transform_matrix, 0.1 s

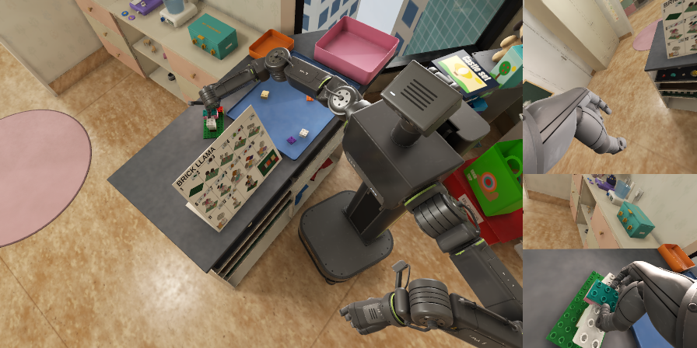R 434 -651 87, 22 7 -97, -42 -89 -15, 17, tips 14 18 91, 15 58 92, 5 37 54, -9 36 48, -18 35 43. L 381 299 361, 0 0 -100, -97 26 0, 30, tips 13 -10 104, 12 -69 105, 5 -37 63, -8 -34 55, -17 -32 50. Base. Camera 555 241 1157, -16 -42 -89, -89 45 -6
right matrix: 0.881 -0.419 0.220 0.434 -0.442 -0.895 0.065 -0.651 0.169 -0.154 -0.973 0.087; gripper: 0.017; thumb: 0.014 0.018 0.091; index: 0.015 0.058 0.092; middle: 0.005 0.037 0.054; ring: -0.009 0.036 0.048; little: -0.018 0.035 0.043
left matrix: -0.257 -0.966 -0.003 0.381 -0.966 0.257 -0.004 0.299 0.004 0.002 -1.000 0.361; gripper: 0.030; thumb: 0.013 -0.010 0.104; index: 0.012 -0.069 0.105; middle: 0.005 -0.037 0.063; ring: -0.008 -0.034 0.055; little: -0.017 -0.032 0.050
base: 0.000 0.000 0.000

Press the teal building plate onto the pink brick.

right matrix: 0.881 -0.419 0.219 0.434 -0.442 -0.894 0.066 -0.651 0.168 -0.155 -0.973 0.081; gripper: 0.014; thumb: 0.013 0.019 0.090; index: 0.015 0.054 0.091; middle: 0.005 0.037 0.055; ring: -0.009 0.035 0.050; little: -0.017 0.034 0.045
left matrix: -0.257 -0.966 -0.004 0.381 -0.966 0.257 -0.004 0.299 0.005 0.002 -1.000 0.361; thumb: 0.012 -0.010 0.105; ring: -0.008 -0.034 0.054
